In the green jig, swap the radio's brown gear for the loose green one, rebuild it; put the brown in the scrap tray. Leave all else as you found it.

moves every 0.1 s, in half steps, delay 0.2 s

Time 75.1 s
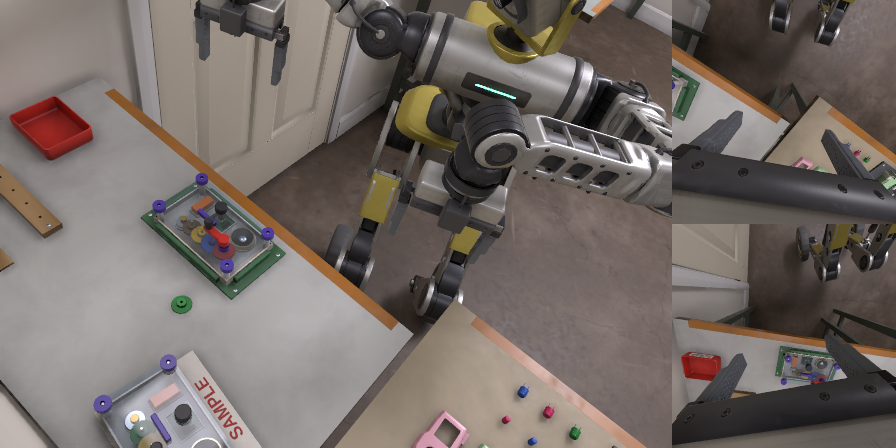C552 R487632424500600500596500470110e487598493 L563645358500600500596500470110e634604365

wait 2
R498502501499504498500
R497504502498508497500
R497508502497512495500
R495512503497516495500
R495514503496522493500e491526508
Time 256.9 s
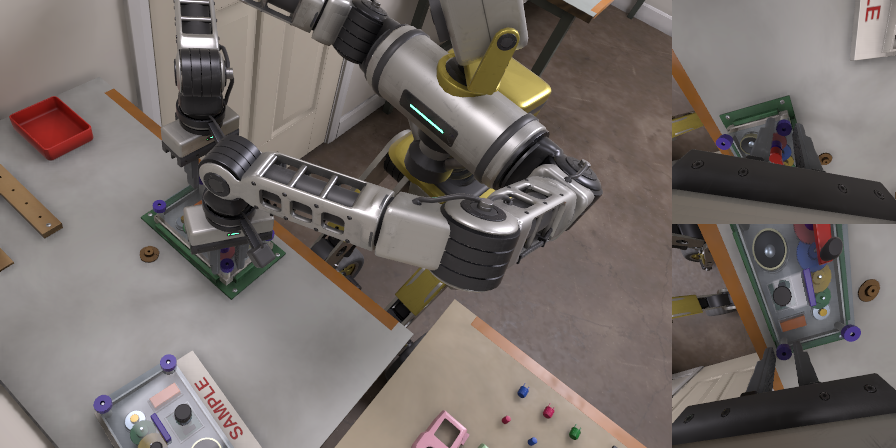C552 R475671398499600500439500421026e465612469 L491671356500600500411500455021e558606330

hold
R500500500500508500500 L500500500500508500500
R500500500500550500500 L500502500500550500500
R500500500500594500500e503488501 L500502500500594500500
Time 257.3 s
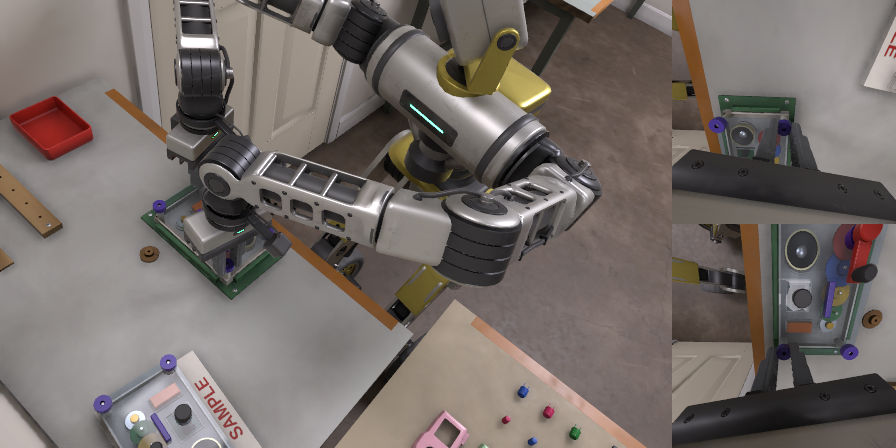C552 R475671398499600500456500410018e465613469 L491671356500600500422500437018e558604331

R500500500500616500500 L500502500500616500500
R500500500500620500500 L500502500500620500500
R500500500500620500500e503488501 L500502500500620500500
R500500500500620500500 L500502500500620500500
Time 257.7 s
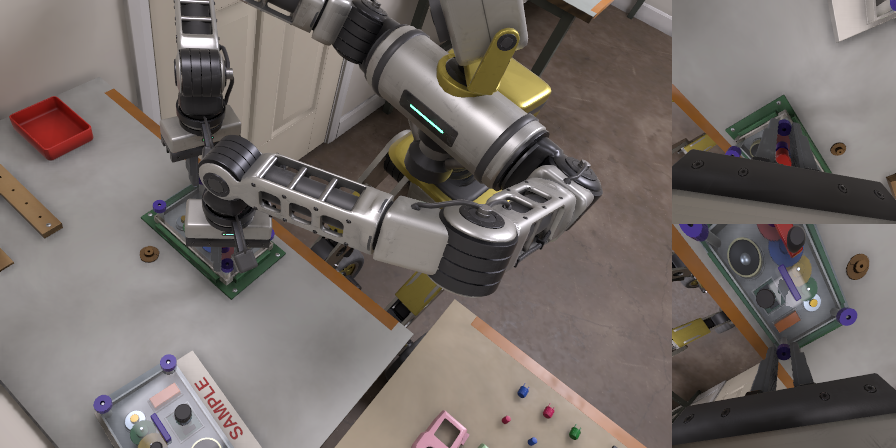C552 R475671398500600500409500458018e465611469 L491671356500600500400500501018e558607330

R500500500500622500500 L500502500500620500500
R500500500500622500500e504486500 L500502500500620500500
R500500500500620500500 L500502500500622500500
R500500500500620500500 L500502500500622500500
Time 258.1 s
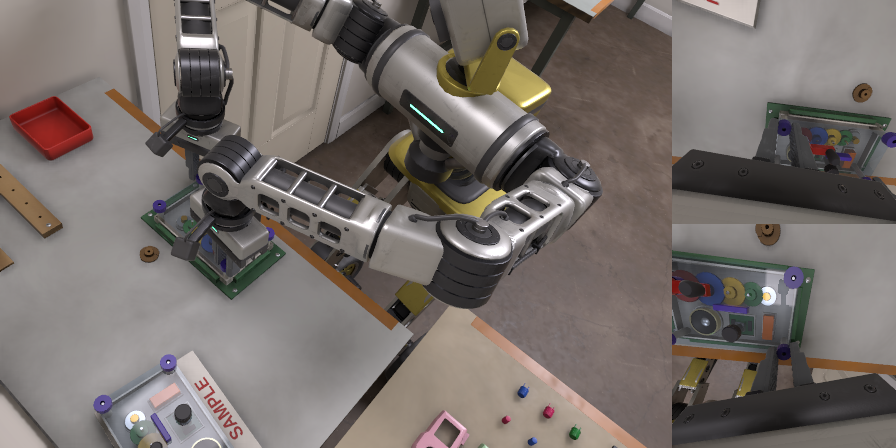C552 R475671398500600500411500545018e465610469 L491671356500600500438500578018e557611329

R500500500500620500500e504486500 L500502500500620500500
R500500500500620500500 L500502500500620500500
R500500500500620500500 L500502500500620500500
R500500500500620500500 L500502500500620500500
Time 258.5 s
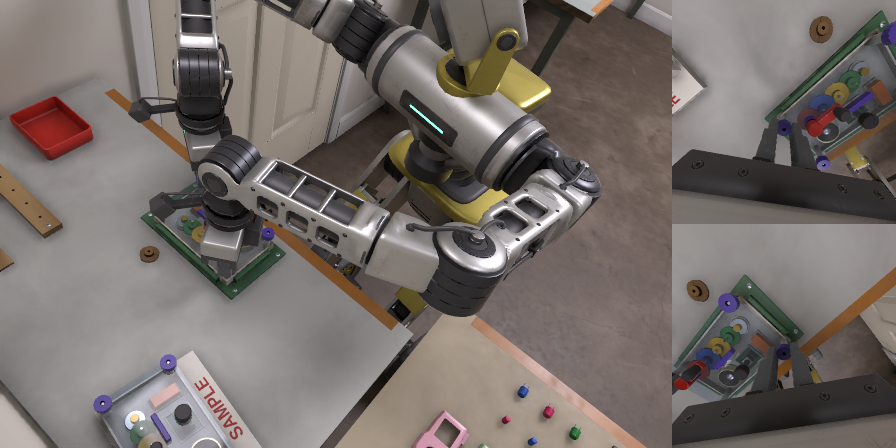C552 R475671398500600500479500598018e466607469 L491671356500600500522500597018e557614328

R500500500500620500500e506482499 L500502500500620500500
R500500500500612500500 L500502500500612500500
R500500500500572500500 L500502500500572500500
hold
